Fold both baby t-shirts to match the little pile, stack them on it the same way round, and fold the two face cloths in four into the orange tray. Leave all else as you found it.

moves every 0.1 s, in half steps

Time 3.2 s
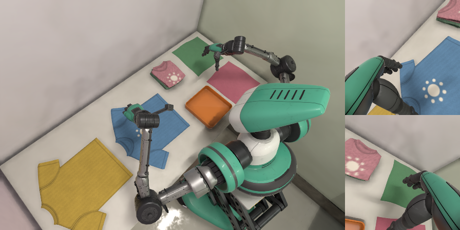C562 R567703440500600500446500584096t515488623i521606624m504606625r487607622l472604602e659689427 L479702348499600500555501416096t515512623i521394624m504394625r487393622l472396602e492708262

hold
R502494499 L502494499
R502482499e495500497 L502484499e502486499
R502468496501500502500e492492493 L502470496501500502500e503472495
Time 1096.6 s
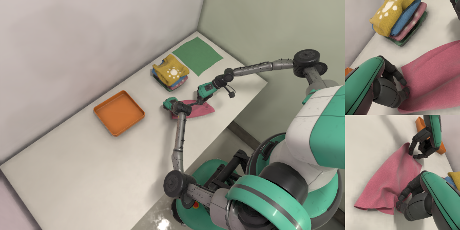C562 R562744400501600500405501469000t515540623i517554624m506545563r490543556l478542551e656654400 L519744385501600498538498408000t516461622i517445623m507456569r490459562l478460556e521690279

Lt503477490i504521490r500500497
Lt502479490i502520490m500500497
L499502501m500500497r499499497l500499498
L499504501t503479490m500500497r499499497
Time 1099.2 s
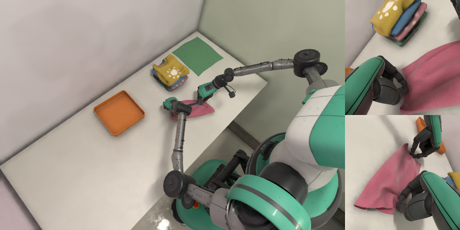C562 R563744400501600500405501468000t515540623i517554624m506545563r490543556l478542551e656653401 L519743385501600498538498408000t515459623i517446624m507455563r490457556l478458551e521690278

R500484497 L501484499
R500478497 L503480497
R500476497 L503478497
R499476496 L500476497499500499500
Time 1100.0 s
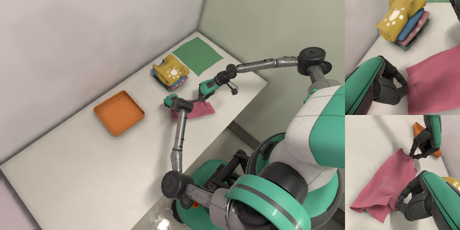C562 R562735399501600501405501468000t515540623i517554624m506545563r490543556l478542551e659650400 L520735384501600498538497408000t515458623i517446624m507455563r490457556l478458551e519689278

R500488497 L500488497
hold
R500498500
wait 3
R500498500 L501498499
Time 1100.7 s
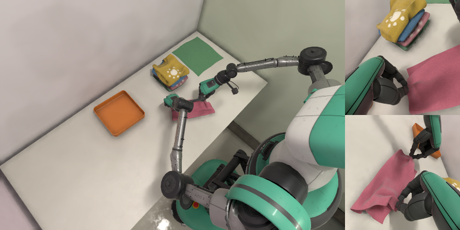C562 R562734399501600500405501469000t515540623i517554624m506545563r490543556l478542551e660650400 L520734384501600497538497408000t515458623i517446624m507455563r490457556l478458551e518689278

R501492496 L503494497
R503486494 L503488494501500501500
R503478491501498501500 L503480491503498503500
R501472490503498503500 L504474487506496503500
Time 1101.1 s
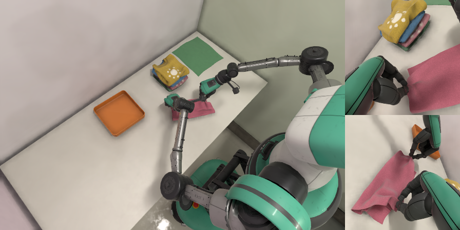C562 R563732398501600501405501468000t515540623i517554624m506545563r490543556l478542551e661649400 L520732383500600498539498408000t515458623i517446624m507455563r490457556l478458551e518689277

R503466489 L504470484506496503500
R503464489503500503500 L502468483504496501500
R498462490 L503466486504496501500
R497462492504500501500 L501466487506496503500
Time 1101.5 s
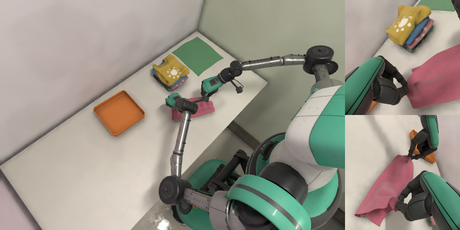C562 R563725396499600503405500468000t515540623i517554624m506545563r490543556l478542551e664647400 L521725380499600502542503409000t515458623i517446624m507455563r490457556l478458551e517689273

R496462493504496501500 L500466486506494503500
R496462493506494503500e506484500 L498466484507494504500
R493462496506494503500 L498466484507494504500e488496486
R491462497506492503500 L498466484507492504500e490494487
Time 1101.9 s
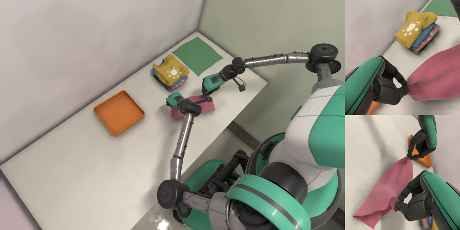C562 R562717395497600507406499465000t515540623i517554624m506545563r490543556l478542551e666644400 L521718377496600507545508411000t515458623i517446624m507455563r490457556l478458551e515689270

R491462497504492501500 L497464486506492503500
R490462499506492503500 L494468486506492503500
R489462497507492501500 L493468487507492504500
R489462497507492501500 L493466487507492504500
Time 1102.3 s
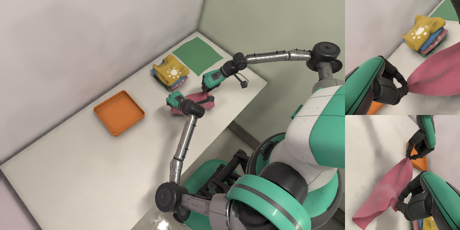C562 R560709395495599511408500460000t515540623i517554624m506545563r490543556l478542551e666642400 L520711375493599512550514415000t514458623i517446624m507455563r490457556l478458551e514688268

R487462499506492503500 L493466487507492504500
R486464500504490504500 L491468489507492504500
R484466499504490501500 L493468490509492505500
R483464500504492501500 L491468492509492505500
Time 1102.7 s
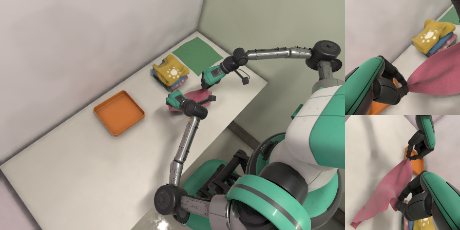C562 R557702395492599514411499454000t515540623i517554624m506545563r490543556l478542551e664640400 L518704372488598517554521419000t514458623i517446624m507455563r490457556l478458551e513688266

R483466503506494503500 L490470490507492504500
R486472503506494503500 L490474490506492506500
R487478502503494503500 L493480493506494506500
R492482500501496501500 L496486496504496504500
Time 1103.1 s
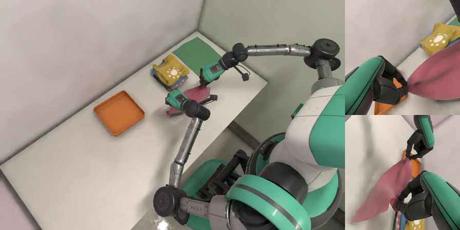C562 R554696395489598517413499450000t515540623i517554624m506545563r490543556l478542551e662639401 L516699371484596521558526423000t514458623i517446624m507455563r490457556l478458551e512688265

R494490500 L497492497
hold
R500498500500498500500
hold
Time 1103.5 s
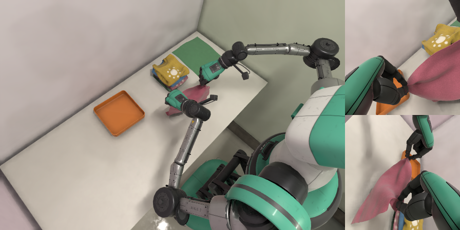C562 R553695395489598517414500449000t515540623i517554624m506545563r490543556l478542551e661639401 L516698370483596522558528423000t514458623i517446624m507455563r490457556l478458551e512688264

R500500500
hold
hold
hold
hold
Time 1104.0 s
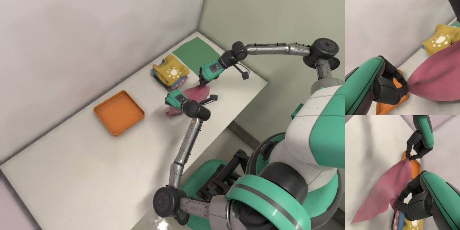C562 R553695395489598517414499448000t515540623i517554624m506545563r490543556l478542551e661639401 L516698370483596522558528423000t514458623i517446624m507455563r490457556l478458551e512688264

hold
R504500496 L504500496
R507502490500502500500 L505502491499500499500
R510506484499502499500 L507504484497500497500
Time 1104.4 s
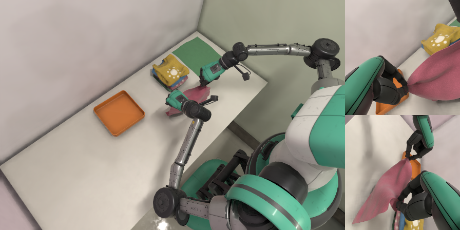C562 R554695394489598517414499449000t515540623i517554624m506545563r490543556l478542551e662639401 L516699369484596521558527423000t514458623i517446624m507455563r490457556l478458551e512688264

R512508481499502499500 L507506481496500496500
R515510478499502499500 L509508479496500496500
R515512476499502499500 L511510477496500496500
R515514476497502497500 L511512477496500496500
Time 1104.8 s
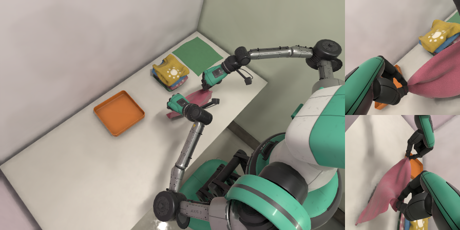C562 R557698390490598516413500450000t515540623i517554624m506545563r490543556l478542551e665640400 L519700365486597518559523422000t514458623i517446624m507455563r490457556l478458551e512688261

R514514477497502497500 L512512479494502497500
R514514477497502497500 L512514479493502496500e496498487
R514514477496502499500 L511514480493502496500
R512516479496502499500 L509514479494502494500
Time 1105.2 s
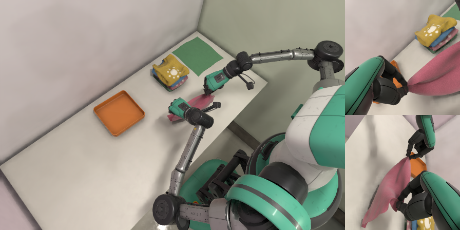C562 R560701385492599514412500452000t515540623i517554624m506545563r490543556l478542551e667640399 L521703361489598515558518421000t514458623i517446624m507455563r490457556l478458551e512688259

R512516479496502499500 L511516480494502494500
R512518479496500496500 L511516480493500496500
R512518479494500497500e504496499 L511516480494502497500
R512518479496502499500 L510518481494502497500
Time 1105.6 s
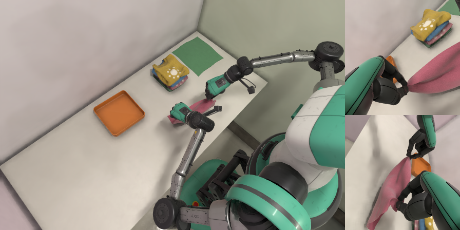C562 R563704381494599511412500452000t515540623i517554624m506545563r490543556l478542551e668641399 L523707356492599511558513419000t514458623i517446624m507455563r490457556l478458551e512689256

R512518479496502499500 L508520480493502496500
R512520479 L510520481494502494500
R511520480496502499500 L510520481494502494500
R510520481496502499500 L510520484
